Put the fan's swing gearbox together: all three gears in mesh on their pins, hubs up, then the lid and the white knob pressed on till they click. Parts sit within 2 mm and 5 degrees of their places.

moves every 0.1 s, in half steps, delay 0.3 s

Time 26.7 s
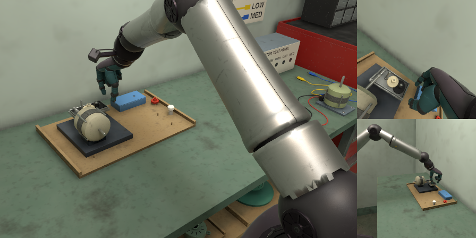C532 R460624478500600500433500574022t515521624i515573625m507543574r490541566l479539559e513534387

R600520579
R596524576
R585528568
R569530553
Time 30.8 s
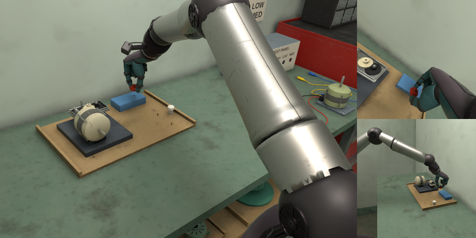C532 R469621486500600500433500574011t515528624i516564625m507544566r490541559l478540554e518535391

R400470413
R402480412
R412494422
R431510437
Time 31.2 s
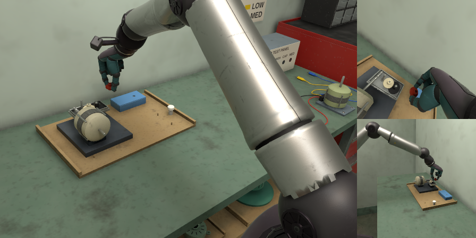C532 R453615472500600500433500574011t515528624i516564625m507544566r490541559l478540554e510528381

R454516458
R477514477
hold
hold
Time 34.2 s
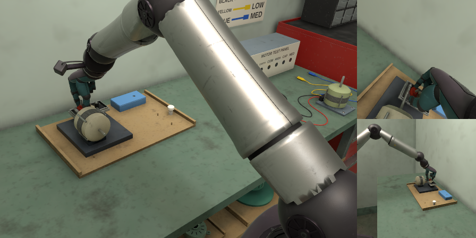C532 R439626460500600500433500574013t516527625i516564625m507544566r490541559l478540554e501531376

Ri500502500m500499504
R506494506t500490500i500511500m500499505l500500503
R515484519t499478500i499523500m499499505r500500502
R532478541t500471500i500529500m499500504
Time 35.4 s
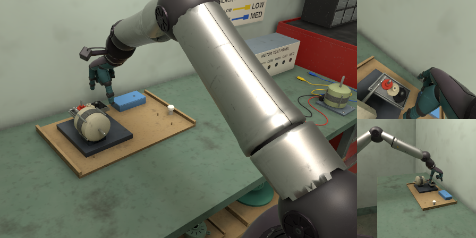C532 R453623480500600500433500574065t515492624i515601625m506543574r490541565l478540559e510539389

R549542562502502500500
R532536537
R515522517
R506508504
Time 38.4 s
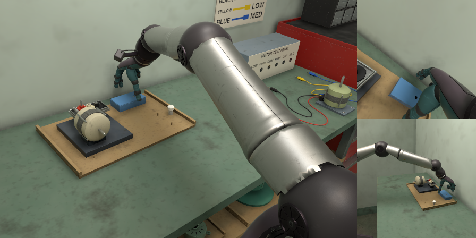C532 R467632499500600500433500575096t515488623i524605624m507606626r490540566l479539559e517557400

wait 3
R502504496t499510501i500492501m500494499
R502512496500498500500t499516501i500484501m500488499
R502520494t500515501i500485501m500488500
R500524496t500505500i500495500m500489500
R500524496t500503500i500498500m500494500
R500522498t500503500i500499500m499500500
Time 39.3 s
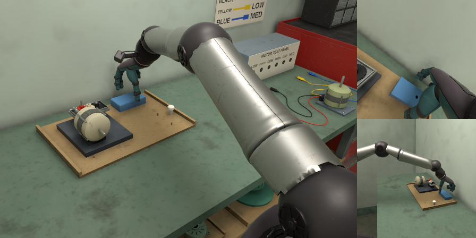C532 R467634499500600500433500574076t515502624i524591625m507596625r490540566l479539559e517557401

R502518498t500508500i500496500m500500501r500500499l500500499
R502512498t500501500i500499500m500499500r500500501l500500501
R502506498
Rt500497500m500498500r500500501
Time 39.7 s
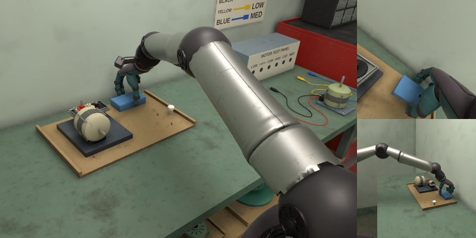C532 R467638499500600500433500574069t515506624i524589625m506592625r490540565l479539559e517559401

Rt500498500
hold
hold
R500500496t500505500i500495500m500495500
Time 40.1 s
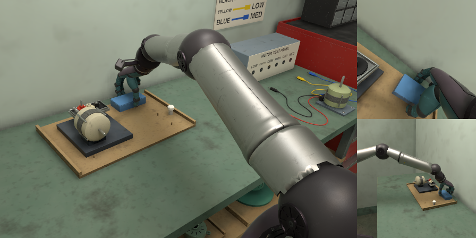C532 R467639499500600500433500574069t515505624i524588625m506589625r490540566l478539560e517560401

hold
Rt500505500i500495500m500495500
Rt500504500i500495500m500495500
Rt500504500i500495500m500495500
R502498498t500504500i500495500m500495500
Rt500504500i500495500m500495500
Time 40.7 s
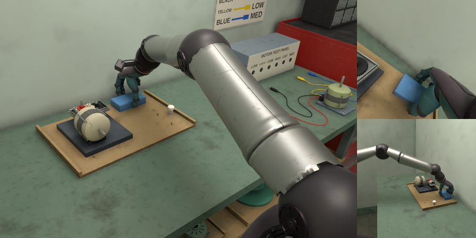C532 R467639499500600500433500574058t515510624i524583625m506584626r490540566l478539560e517560401

Ri500498500m500498499l501500499
Rt501516498i499494499m500493498r500500497l501500498
Rt502527495i499489498m500489497l501500497
R502494498t502530494i499487498m500487497r500500497
R502488496t502530493i499484497m500485496r500500497l501500497
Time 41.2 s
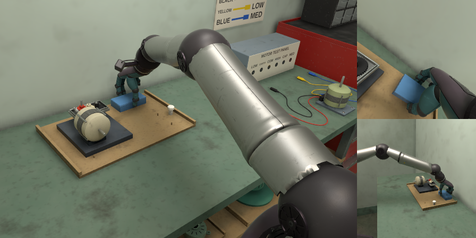C532 R467639499500600500433500574052t515512624i524579625m506579625r490540566l479539560e517560401

R506478490500508500500m499484496r500500497
R511468477500522500500r500500497l500500498
R518460461500544500500r500500497l500500498
R529460443500566500500
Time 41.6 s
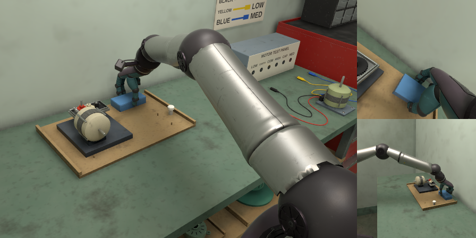C532 R468639499500600500433500574049t515514624i524578625m507579625r490540562l479539556e517559401

R539466430500582500500m500485496r500501497l500501498
R545472424502592500500
R547480424502598498500
R547484424502602498500r500501499l500501498
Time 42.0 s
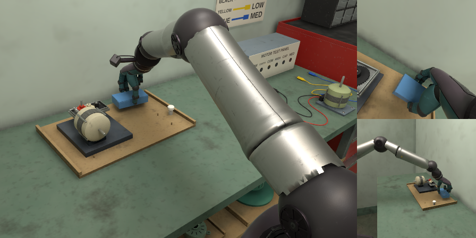C532 R470633492500600499453501589049t515514624i524578625m506578625r490540559l479540554e509543391

R545490428502602498500
R541494432502602498500
R535500438502600498500t503530493r499501499e415586428
R532508446502598498500
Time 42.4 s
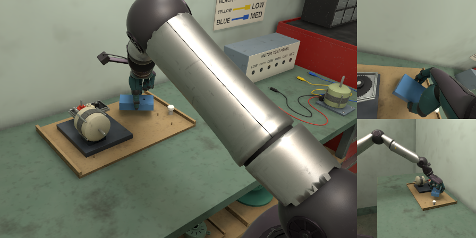C532 R478631480499600499506501600049t515514624i524578625m507578625r490541557l478541552e489542371

R526516453500594498500
R522520461500590498500
R517524469500580498500
R513526477500568498500
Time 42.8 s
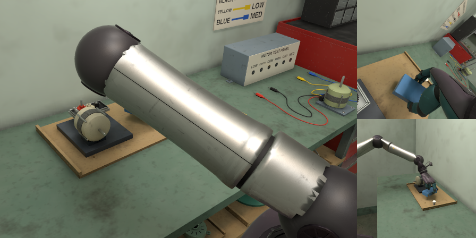C532 R484631470499600500558500581049t515514624i524578625m507578625r490542556l478541551e477554361

R509526486498550498500
R506524492498530500500
R504520496498516500500
R502516498
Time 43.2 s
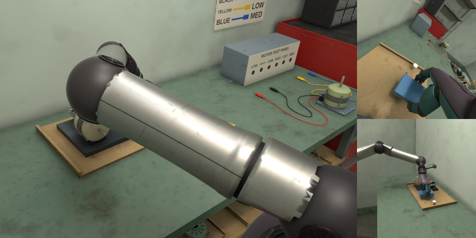C532 R486635466500600501587500549049t515514624i524578625m507578625r490542556l478541551e476564364

R500512500
R500506500
hold
hold
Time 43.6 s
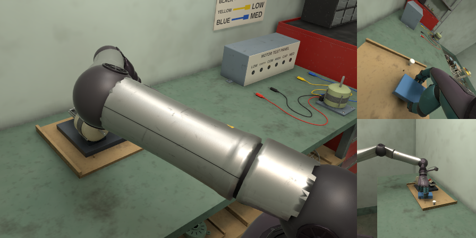C532 R487639465500600500592500539049t515514624i524578625m507578625r490542556l478541551e477566366

hold
hold
hold
R504500500
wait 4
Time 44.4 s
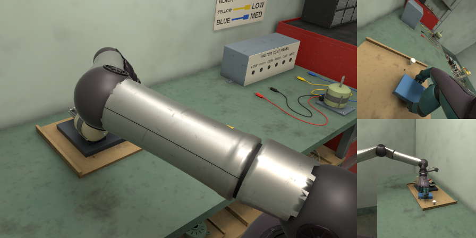C532 R487639465500600500592500539049t515514624i524578625m507578625r490542556l478541551e477567367

Rt501515498i499492499m499492498
Rt499500500i500499500m500499500
Rt500498500i500502500m500502500
Rt500497500i500505500m500504500
Rt500491500i500511500m500511500r500499502l500499501
Ri500510500m500510500r501497503l501497503
Rt500495500i500505500m500506500r500499506l501498505
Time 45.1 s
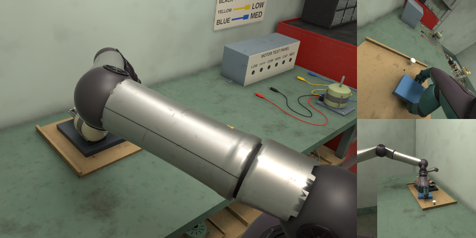C532 R487639465500600500592500539054t515511624i524580625m507580625r490542556l478541551e477567367

Rm500501500r500500504
Rt500501500r500499503
Rr500500502l500500502
Rr500500502
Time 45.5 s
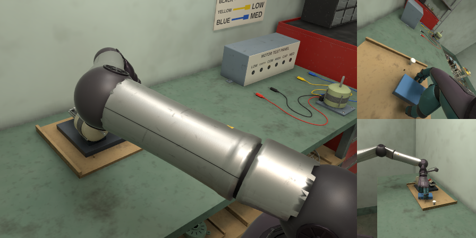C532 R487639465500600500592500539071t515504624i524589625m507590625r490540561l479539555e477567367

Rr500500502l500500502
Rr500500502
Rr500500502l501500502
R502496500
R502482500500498500500
R502466500500496500500
R502454498500484500500
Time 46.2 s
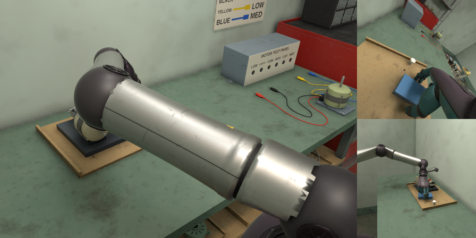C532 R487639465500600500592500539070t515504624i524589625m507589625r490540566l479539559e477567367

R500452498500468500500
R500456498500444500500e490444454
R500466498500424500500e494432450
R502476498500408500500e506416456
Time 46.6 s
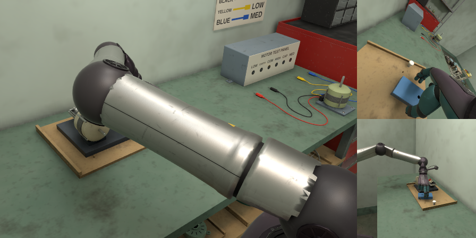C532 R487633465500600500589500546070t515504624i524589625m507589625r490540566l479539559e477562364

R502486498502398500500
R504492500502390500500
R504498498500388500500
R504500498500390500500
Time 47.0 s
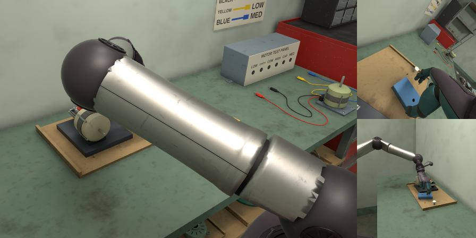C532 R487629465500600499558501582070t515504624i524589625m507589625r490540566l479539559e477549357

R502500498500394502500
R500496500502396502500e695400603
R498492500502398504500e701434605
R496490502502396504500
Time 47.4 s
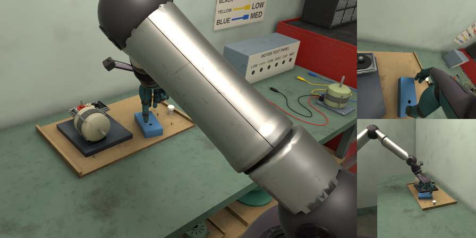C532 R487630465501600498499502600070t515504624i524589625m507589625r490540566l479539559e496527366

R498490502502394504500
R498488504502390504500
R500490504500388504500
R502494502500386504500
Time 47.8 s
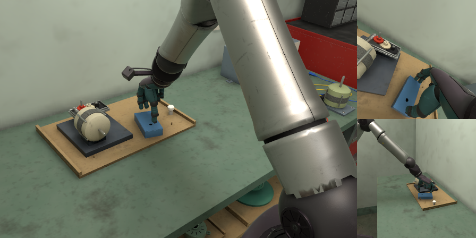C532 R486630464502600499444502583070t515504624i524589625m507589625r490540566l479539559e528519383

R504500502498386504500
R504504500498390504500e539590562
R504508500498394504500
R504512498498402502500
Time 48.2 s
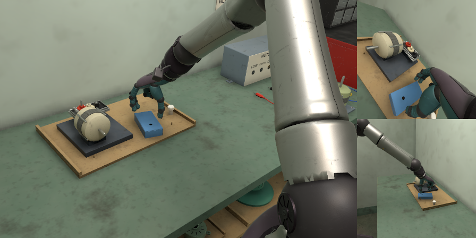C532 R486629465502600501406501533070t515504624i524589625m507589625r490540566l479539559e547528395

R506514498498414502500
R504512498498434500500
R502508498498460500500
R502502496
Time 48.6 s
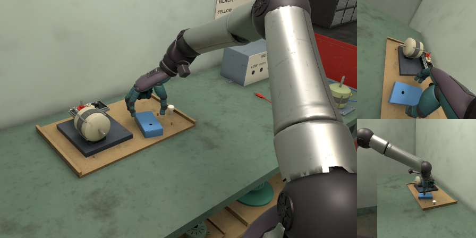C532 R486631465500600501403500477070t515504624i524589625m507589625r490540566l479539559e548543403

hold
hold
hold
hold
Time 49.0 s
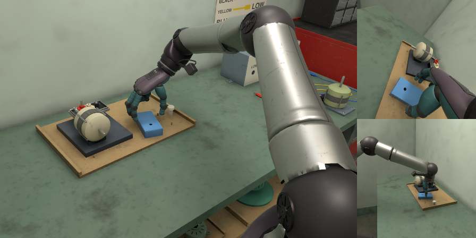C532 R487632465500600500408500461070t515504624i524589625m507589625r490540566l479539559e546549405

hold
R500498498
R498498498
hold
hold
R500498496
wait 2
R502508498
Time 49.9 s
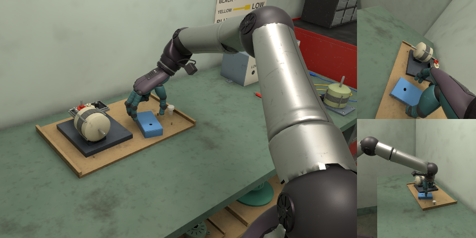C532 R486632465500600500408500461070t515504624i524589625m507589625r490540566l479539559e545549405

R502520498500498500500
R502530496
R500530496
R500524496
R500516498
R500508498
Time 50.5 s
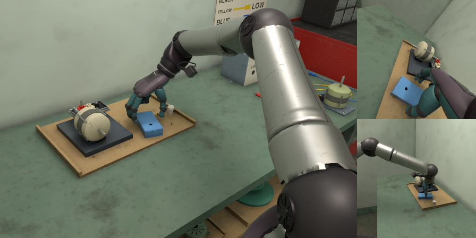C532 R486636465500600500408500460070t515504624i524589625m507589625r490540566l479539559e545551406

hold
hold
hold
R502500498t500505500i500494500m500495500
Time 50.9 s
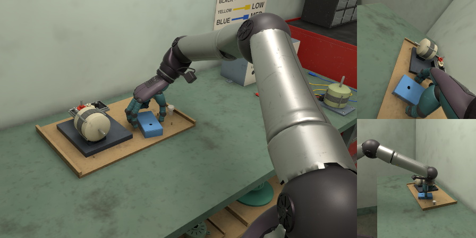C532 R486639465500600500408500460070t515504624i524589625m507589625r490540566l479539559e545553407

R502502498
Rt500505500i500494500m500495500
Rt500504500i500495500m500495500
Rt500504500i500495500m500495500
Rt500504500i500495500m500495500
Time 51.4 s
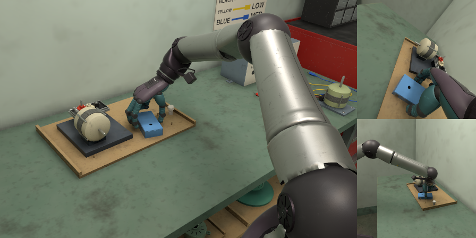C532 R486639465500600500408500460061t515508624i524584625m506585625r490540566l479539559e545553407

Rt500504500i500495500m500495500
Rt500499500i499500500m500495500
Rt501506500i499498500m500498500
Rt501518498i499493499m500494498r500501498l500501498
